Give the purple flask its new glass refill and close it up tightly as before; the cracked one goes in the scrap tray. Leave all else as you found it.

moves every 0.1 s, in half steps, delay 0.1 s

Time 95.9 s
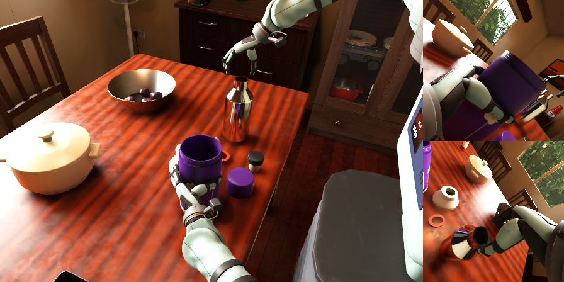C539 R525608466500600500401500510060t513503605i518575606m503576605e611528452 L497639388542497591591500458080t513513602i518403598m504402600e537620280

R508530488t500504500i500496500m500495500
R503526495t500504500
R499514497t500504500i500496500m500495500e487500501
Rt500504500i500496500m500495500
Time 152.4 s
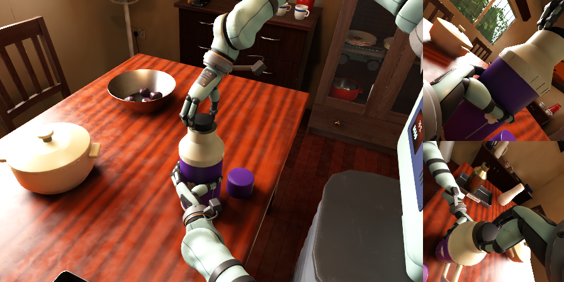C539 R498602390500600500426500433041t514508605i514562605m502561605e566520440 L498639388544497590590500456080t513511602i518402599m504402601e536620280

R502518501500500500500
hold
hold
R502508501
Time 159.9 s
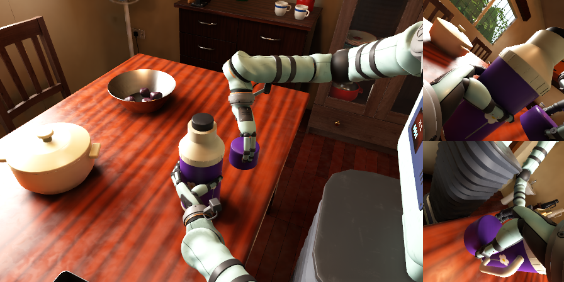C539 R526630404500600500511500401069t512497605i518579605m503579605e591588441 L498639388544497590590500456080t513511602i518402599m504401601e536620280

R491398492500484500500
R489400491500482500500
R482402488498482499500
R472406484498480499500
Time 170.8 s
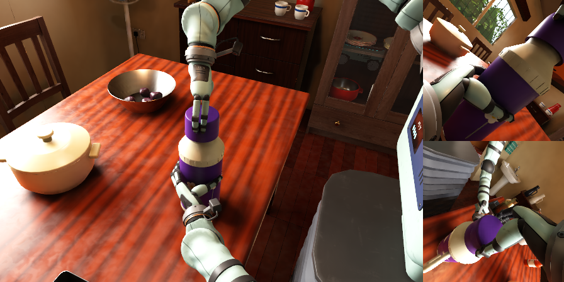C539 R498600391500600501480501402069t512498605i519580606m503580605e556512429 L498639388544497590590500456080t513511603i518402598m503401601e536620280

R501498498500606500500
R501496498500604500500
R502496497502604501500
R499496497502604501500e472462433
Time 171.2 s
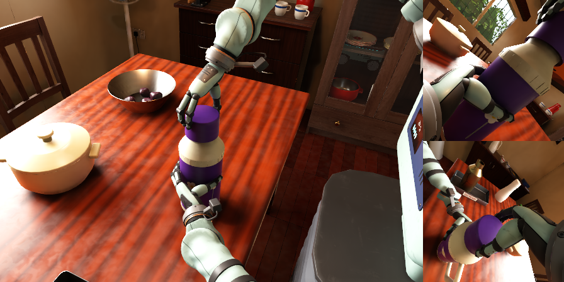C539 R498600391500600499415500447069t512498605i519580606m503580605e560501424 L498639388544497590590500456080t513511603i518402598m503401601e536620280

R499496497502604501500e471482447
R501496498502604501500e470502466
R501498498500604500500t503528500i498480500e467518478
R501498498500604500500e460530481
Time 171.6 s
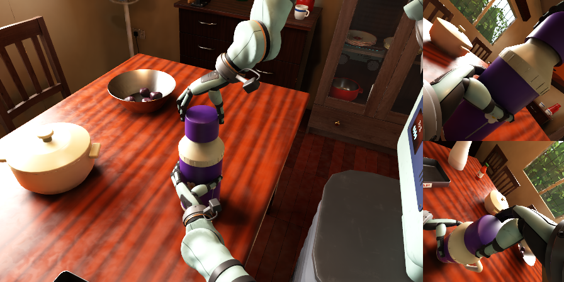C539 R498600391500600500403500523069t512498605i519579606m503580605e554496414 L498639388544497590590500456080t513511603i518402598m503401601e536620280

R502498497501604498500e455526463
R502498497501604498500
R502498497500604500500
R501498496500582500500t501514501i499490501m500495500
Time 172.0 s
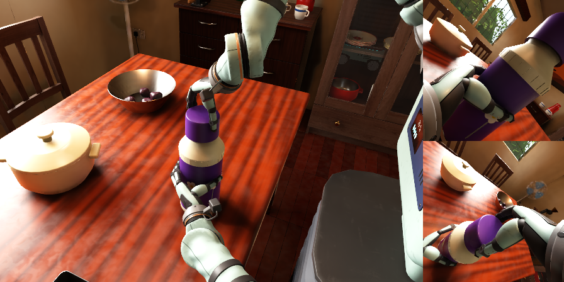C539 R498600391500600500449501586069t514498605i518580606m503579605e546500405 L498639388544497590590500456080t513511603i519402599m504401601e536620280

R501498496500538500500t499500500i501500500m500500501
R503496499500508500500t500499500i500501500m500501500
Rt500498500i500501500m500501500
R503498499500500500500i499501500m500502499
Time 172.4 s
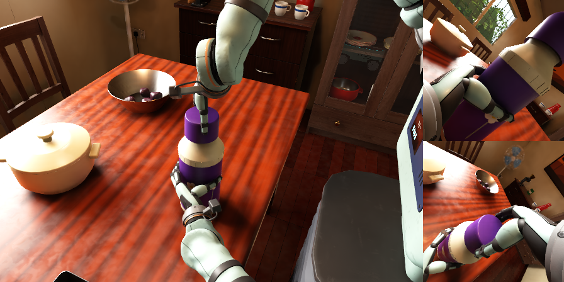C539 R498600390500600500484500599073t513496605i518582605m503581606e542501396 L498639388544497590590500456080t513511603i518402598m504401601e537620280

Rt500498500i500502501m500503500
Rt500492497i500509498m500510499
Rt499489495i500512496m500511498
Rt499493497
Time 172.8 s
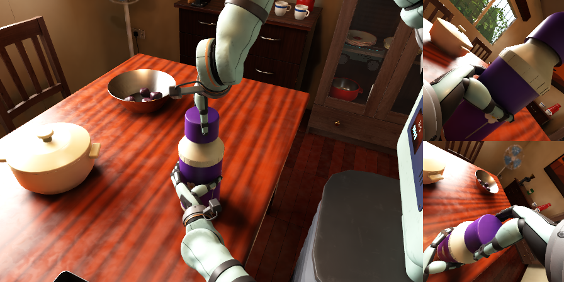C539 R498600390500600500484500599081t514492604i518586605m503585605e542501396 L498639388544497590590500456080t513511603i518402598m504401601e537620280

Rt499498499i500504498m501504499
Rt501500500i500499500
Rt501500500
hold
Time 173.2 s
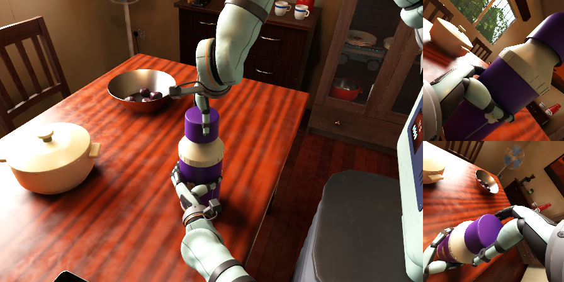C539 R498600390500600500484500599081t513486601i518594602m503594603e542501396 L498639388544497590590500456080t513511603i518402598m504401601e537620280

R503496499500484500500t499500500
R503496499500442500500
R502496501500408500500t499500500e533500577
R504498501500398500500e542524610
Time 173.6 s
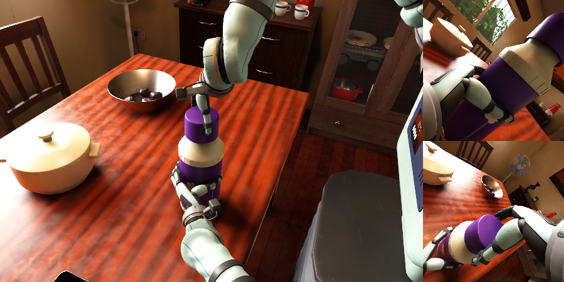C539 R498600390501600500464500593081t513486601i518593602m504594603e544500400 L498639388544497590590500456080t513511603i518402598m504401601e537620280

R504500501499396502500e553542626
R502498501499396502500
R502496501500396500500
R503498499500394500500
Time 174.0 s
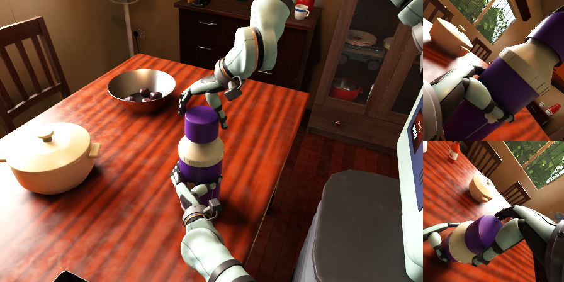C539 R498600390501600500409500541081t513486601i518593602m504594603e554506424 L498639388544497590590500456080t513511603i518402598m503401601e537620280

R503498499498394499500e541498529
R503500499498394499500
R497496498498402503500e468438426
R494490498498416503500e462460434
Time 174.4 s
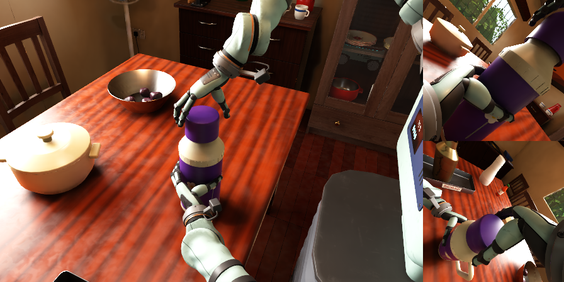C539 R499601390502600501407502462081t513486601i518593602m504594603e562505429 L498639388544497590590500456080t513511603i518402598m504401601e536620280

R500492500500426500500e472496470 Li499524506m501520503
R506498502501424498500e477518492
R504498501501412498500e475540509
R504500498499400497500e474560521
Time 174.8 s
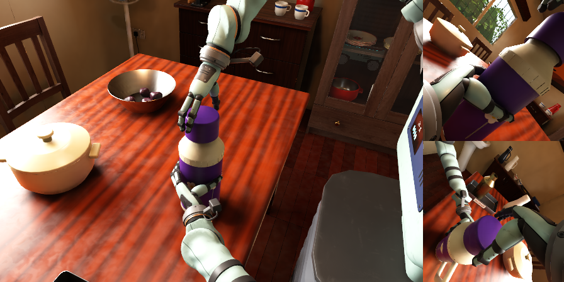C539 R498600390499600500447500415081t513486601i518593602m504594603e556501421 L498639388544497590590500456080t513511603i518402598m504401601e537620280

R503498499501396498500e471572522
R503498499501396498500t500505502i500495502m500495502e465570506
R504498501501398498500m500494502
R504498498500414500500t500505502i500496502
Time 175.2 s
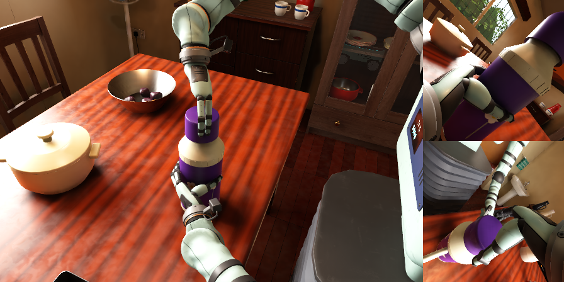C539 R498600391500600500522500402081t513486602i518592603m504593604e549515424 L498639388544497590590500456080t513511603i518402598m504401601e537620280

R502496497500454500500i500498501m500495500
R504498498501486498500t500502501i500498501m500495500
Rt500502501i500498501m500495500
Ri500494501m500494501
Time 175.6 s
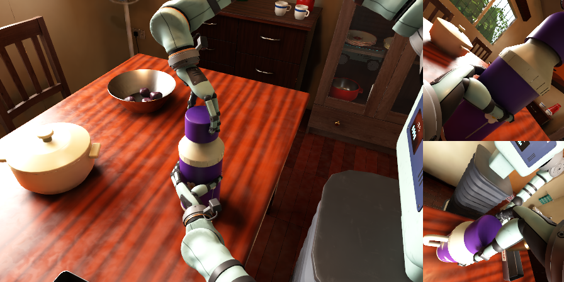C539 R498600391500600500558500419081t513491604i518588605m504586605e544519419 L498639388544497590590500456080t513511603i518402598m504401601e537620280

Rt500503500m500495500
Rt500505501i500496500m500495500
Rt500499500i500497500m500501500
R501496498t500499500i500496500
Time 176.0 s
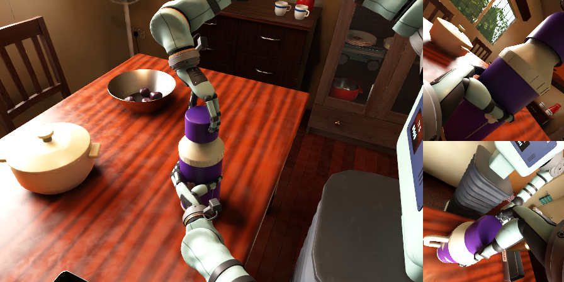C539 R498600391500600500558500419075t513494604i518582606m504581605e543519419 L498639388544497590590500456080t513511603i518402598m504401601e537620280

R501496498500514500500t500505501i500499500m500498500
R501498498500550500500t500520502i499491501m500493499
R503498499500578500500t501532501i499482501m500489499
R503498499499588502500t502535499i499477500m500487499
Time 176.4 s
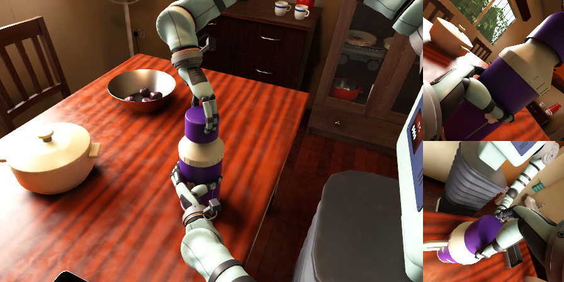C539 R498600390500600500536500407071t512497605i518580605m504580605e546518422 L498639388544497590590500456080t513511602i518402598m504401601e537620280

R503498499501592503500t503534498i499476499m500486499
R504498498500592500500t503533498e543462519
R502498497500590500500
R501498498502590501500i499476500
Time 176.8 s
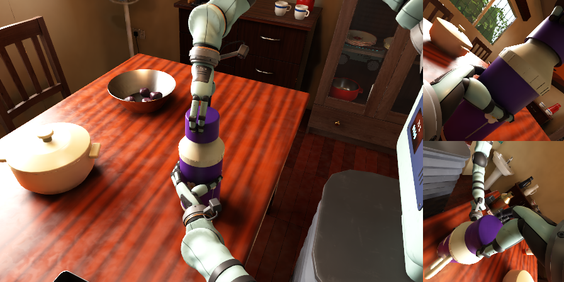C539 R498600391500600500469500405069t512498605i518580605m503580605e556512429 L498639388544497590590500456080t513511603i518402598m504401601e536620280

R501498498502590501500
R502498497500590500500
R502500497500584500500
R501500498503568499500
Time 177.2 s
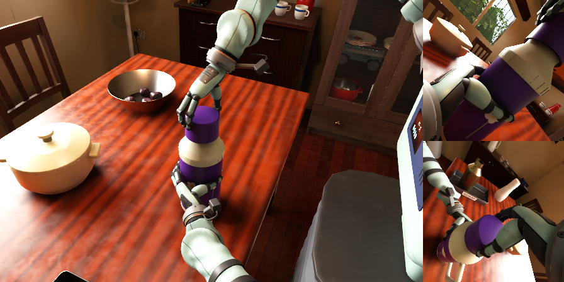C539 R498601390500600499416500446069t512498605i519580606m503580605e560503426 L498639388544497590590500456080t513511603i518402598m504401601e536620280

R503500499503554499500
R501500498500548500500
R501500498500548500500
R501500498501548498500e479492467 Lt501457499m499521503
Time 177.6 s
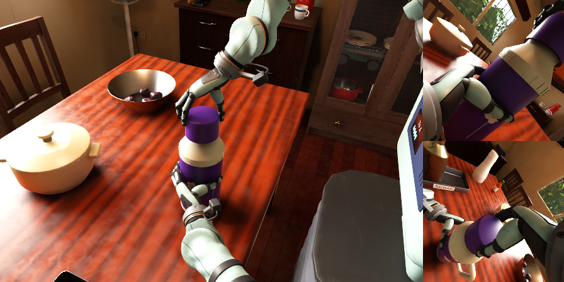C539 R498601391500600499401500486069t511498605i519580606m504580605e558498419 L498639388544497590590500456080t513511603i518402598m504401601e536620280

R501500498501548498500t505533498e482500476
R501500498500550500500e483508486
R503502499501544498500t508533498i497476499e484510492
R503502499501532498500t510533498
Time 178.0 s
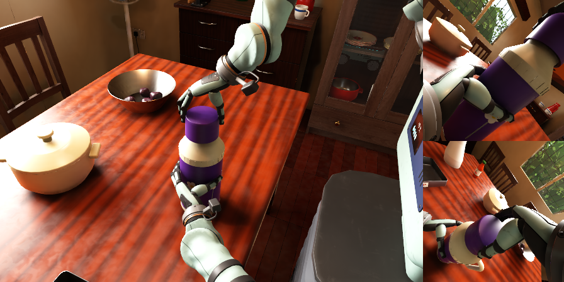C539 R498601390500600499402500522069t508499604i520579606m505580605e555497414 L498639388545497589589501455080t513511603i518402598m503401601e536620280

R503500499501522498500e489508495
R503500499501520498500t511533499
R503498499500498500500e499500497 L503496499500500500500
Rt515533498i495477499 L501498498
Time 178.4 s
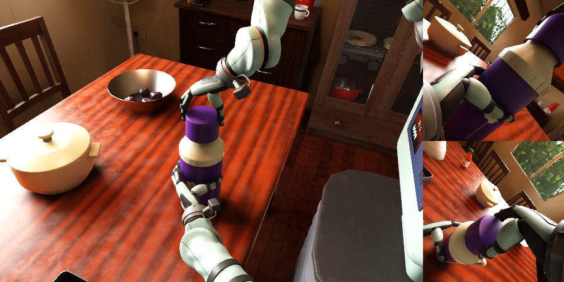C539 R498601391500600500406500535068t507498604i521579606m505580605e553498414 L498639388546497589589501454080t513511602i518402598m503401601e536619280

hold
R501498498t513534498
hold
Rt511527500i497481500m499489500 Lt500465502i499519506m500516503
Rt504510501i499493501m500496500 Lt500487503i500507503m500506502
Rt499500500i500501500m500501500e499506509 Lt500501500i500499500m500499500
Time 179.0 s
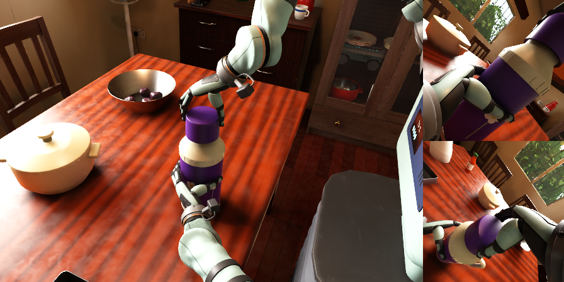C539 R498601391500600500405500530069t510498604i519579606m504580605e554498414 L498639388547497588588501453080t513511602i518402598m503401601e535620280

Rt500499500i500501500m500501500 Lt500501499i500499499m500499499
Rt500499500i500502500m500502500e499510512 Lt500501499i500498498m500498498
Rt501499500i500502500m500502500 Lt500501499i500498498m500498498
R501494498t501496500i500505500m500506500e503510514 Lt500504498i500495496m500495496
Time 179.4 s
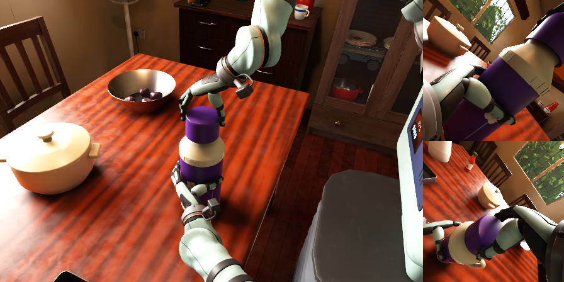C539 R498601390500600500405500531074t509495604i520581605m504582605e554499416 L498639388546497589589501454080t513514601i518400597m503399600e536619280

R501472498t502490497i499510497m500511498e519502522 L501496498t500511493i500491493m500491492
R503450499500498500500t503491497e534492528 Lt499515489m500491492
R508434503500488500500i498505497e552490542 Lt499511491
R513428509500476500500e568488550 Lt500506495m500498498
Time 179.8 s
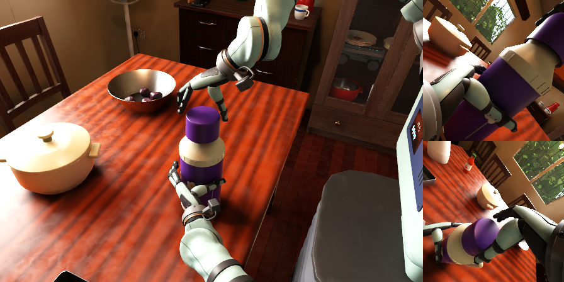C539 R498596391500600500405500531081t511488602i519589604m504591604e558499421 L498639388545497589589500455080t513525595i518392591m503391593e536620280

R526440522500468500500e579498555 L499496490t500503497
R537454534500466500500i500504498e586510559 L493498478
R549466545500468500500e597526564 L484498463
R558476553501468498500e605538562 L475498447
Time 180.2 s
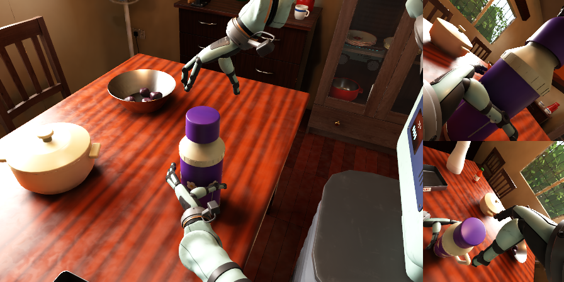C539 R503583395500600500400500510081t513485601i518589604m504593603e575499433 L497639386545497589589500455080t513531589i518390590m503389591e536620278

R561484557501468498500e608550555 L477490441t500499501i500501501m500501501
R558484553500468500500e603548540 L481476442t500498502i500502502m500503502
R538488533500480500500 L489456445i500501501m500501500e497498443
R515494510501492498500 L497436450t500491506i500507504m500504502e496494437
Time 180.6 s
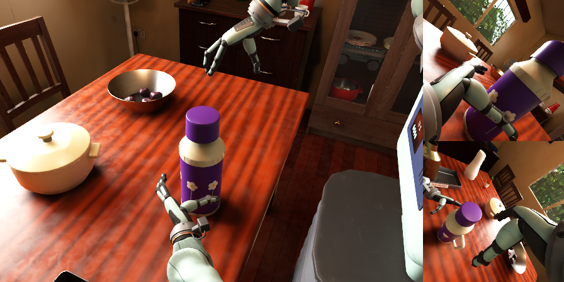C539 R516579408499600500401499486081t513485601i518590604m504593603e599509445 L492637374545497589589500455080t513530590i518391591m503390592e533620267

L501426455t500497503i500504503m500504503e480486432
L502424458t500498503i500504504m500504504e468476433
L503424459t500500501i500502503m500504504e464468435
L508426462t500499501i500504503m500504504e463462440
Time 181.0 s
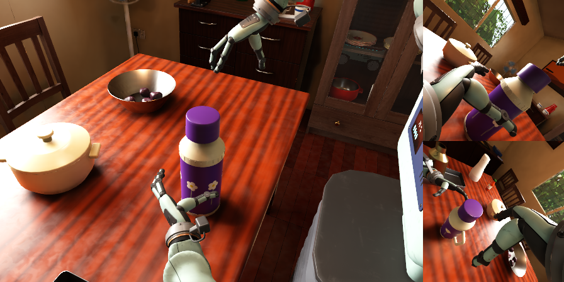C539 R517578409500600500402500482081t513485601i518590604m504593603e602510446 L492622364545498589589500455080t513526594i518396594m503395595e529616252

L508450477t500498501m500504503
Lt500497502
L501494498t500496502i500505503m500503501
Lt500489505i500510504m500505501
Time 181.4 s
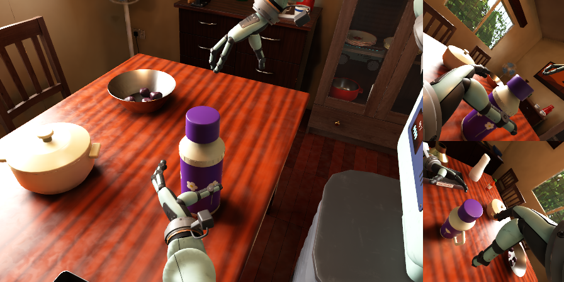C539 R517578409500600500402500482081t513485601i518590604m504593603e602510446 L493612359545497589589500455080t513524596i518399597m503399599e523610243

Lt500499501i500499500m501500500
Lt500496502i500502501m500501501
Lt500489504i500505502m500503501
Lt501481506i499512504m500507502
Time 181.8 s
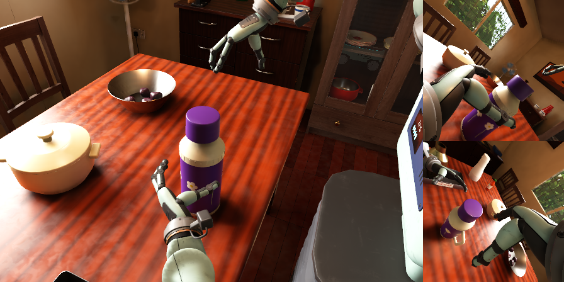C539 R517578410500600500402500482081t513485601i518590604m504593603e602510446 L493612359545497589589500455080t513518599i518403599m504401599e524610243

Lt501482505m500506501
Li500506502
Lt500493501
hold
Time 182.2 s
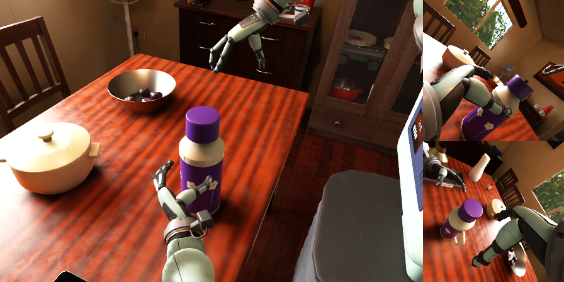C539 R517578409500600500402500482081t513485601i518590604m504593603e602510446 L493612359545497589589500455076t513499605i517414603m504408601e524611243

Li500501500
hold
hold
hold
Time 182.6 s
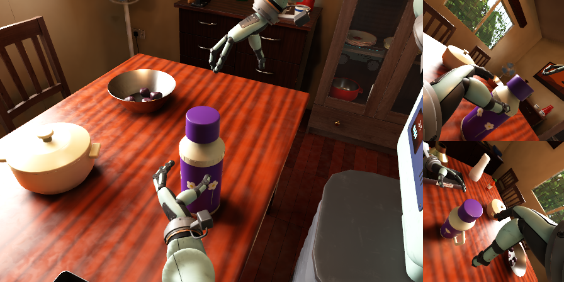C539 R517578409500600500402500482081t513485601i518591604m504593603e602510446 L493612359545497589589500455071t513496605i517416603m504408601e524611243

hold
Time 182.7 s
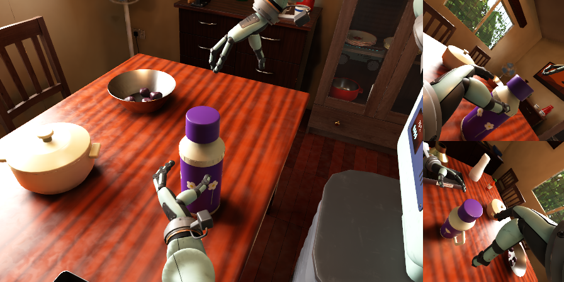C539 R517578409500600500402500482081t513485601i518591604m504593603e602510446 L493612359545497589589500455071t513496605i517416603m504408601e524611243

hold
hold
hold
hold
hold
hold
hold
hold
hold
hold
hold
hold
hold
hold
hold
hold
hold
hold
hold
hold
Ri500501499
hold
hold
hold
hold
hold
hold
hold
hold
hold
hold
hold
hold
hold
hold
hold
hold
hold
hold
Ri500503498
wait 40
Ri500502499
hold
hold
hold
hold
hold
hold
hold
hold
hold
hold
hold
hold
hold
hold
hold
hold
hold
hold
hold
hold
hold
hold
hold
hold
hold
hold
Ri500501499
done
